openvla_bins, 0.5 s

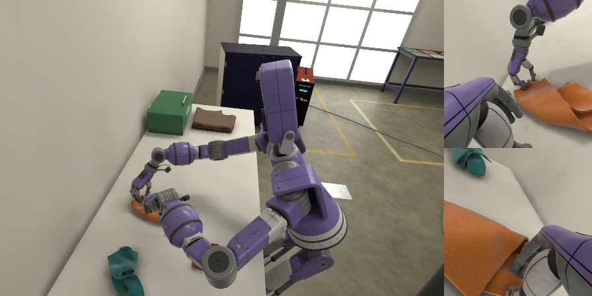R -387 239 1364, -10 84 54, -70 32 -63, 21, tips 15 27 124, 21 63 126, 4 63 125, -12 63 122. L -265 267 1127, -14 79 59, 59 55 -59, 40, tips 15 -19 124, 21 -75 125, 4 -75 125, -13 -75 122. Base. Camera 991, 9 -83 -54

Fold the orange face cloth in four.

126 128 126 125 127 130 2 128 134 128 128 121 128 128 122 128 128 122 128 128 128 128 128 128 128 107 128 128 128 128 128 128 128 128 128 128 128 128 128 128 128
